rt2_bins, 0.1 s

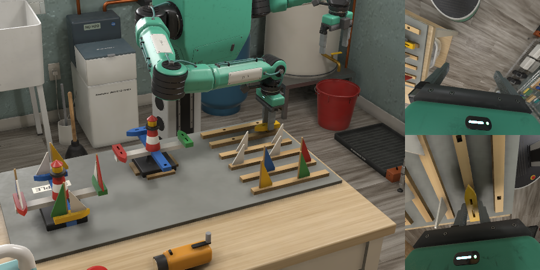R 489 -60 894, 0 0 -100, -97 25 0, 26. L 471 262 1094, 0 1 -100, 0 100 1, 110. Base. Camera 1748 -1349 1833, -68 55 -48, 62 78 1

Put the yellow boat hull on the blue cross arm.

0 128 124 139 128 128 120 255 128 128 128 128 128 128 0 128 128 128
